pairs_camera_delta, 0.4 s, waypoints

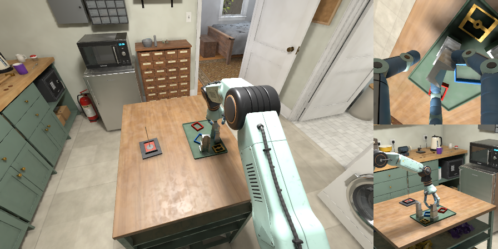R 174 5 899, 26 61 75, -89 44 -5, 52, tips 0 -34 147, 30 17 147, -29 17 147. Base. Head -15 41. Camera 718, 0 -75 -66

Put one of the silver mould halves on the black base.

position x=+0 y=+3 z=+3 rotation rx=+0.1 ry=+0.0 rz=+0.0 grip=-10 thumb thumb_x=+0 thumb_y=+8 thumb_z=+0 index index_x=-1 index_y=+0 index_z=+0 middle middle_x=+5 middle_y=-3 middle_z=+0 | base forward=+0 left=+0 turn_left=+0.0
